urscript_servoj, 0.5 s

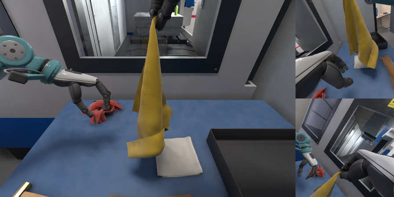R joints 135 30 -68 106 82 -81 65, 486 -17 440, 26 29 -92, 88 32 34, 0, tips 11 40 124, 21 45 124, 7 52 127. L joints 101 53 -74 97 119 -65 -9, 516 149 205, -24 -29 -93, -55 83 -12, 28, tips 15 -25 125, 21 -68 125, 4 -69 125. Torso joints 200. Base. Head 0 36. Camera 203 0 469, 81 0 -58, 0 -100 0
servoj([2.3502, 0.5172, -1.1940, 1.8417, 1.4263, -1.4077, 1.1352]) # right
rq_move(255) # right
set_thumb([0.011, 0.040, 0.124]) # right
set_index([0.021, 0.045, 0.124]) # right
set_middle([0.007, 0.052, 0.127]) # right
servoj([1.7652, 0.9298, -1.2916, 1.6998, 2.0725, -1.1351, -0.1637]) # left
rq_move(181) # left
set_thumb([0.015, -0.025, 0.125]) # left
set_index([0.021, -0.068, 0.125]) # left
set_middle([0.004, -0.069, 0.125]) # left
set_torso([0.200])
set_base([0.000, 0.000, 0.0000])
set_head([-0.0010, 0.6212])

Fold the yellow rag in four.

servoj([2.3509, 0.5169, -1.1939, 1.8410, 1.4269, -1.4085, 1.1360]) # right
set_thumb([0.019, 0.071, 0.109]) # right
set_index([0.018, 0.029, 0.115]) # right
set_middle([0.005, 0.038, 0.120]) # right
servoj([1.6613, 0.9360, -1.2564, 1.6394, 2.2192, -1.0458, -0.0390]) # left
set_middle([0.004, -0.068, 0.125]) # left
